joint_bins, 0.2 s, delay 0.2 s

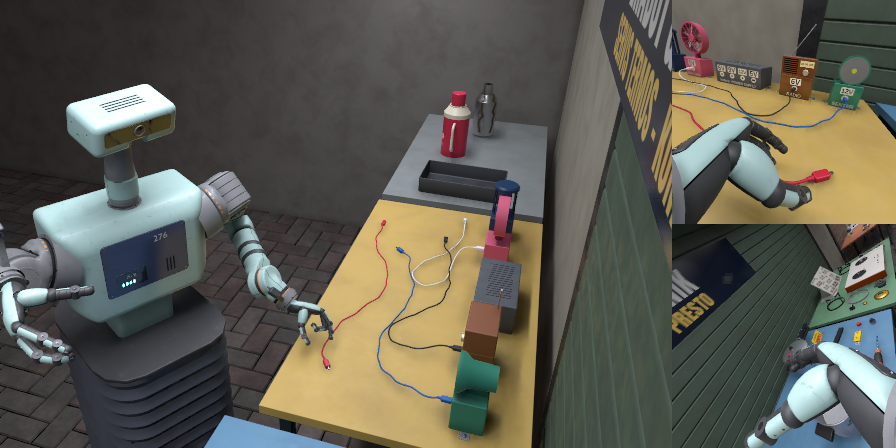R joints 20 109 18 129 -121 51 -40, 453 -254 531, 63 77 -12, 72 -63 -27, 81, tips 13 -10 103, 18 89 104, 3 90 105. L joints -46 33 -10 139 -24 -51 148, 251 337 43, 73 -28 -63, -36 -93 0, 31, tips 13 -9 104, 13 -69 106, 6 -37 62. Torso joints 284. Base. Camera 1150 -419 1033, -65 58 -49, 67 75 1

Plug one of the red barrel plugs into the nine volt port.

128 129 128 128 128 127 129 255 128 128 128 128 128 128 128 128 128 130 128 128 127 129 127 127 93 128 125 128 128 130 128 128 128 128 128 128 128 128
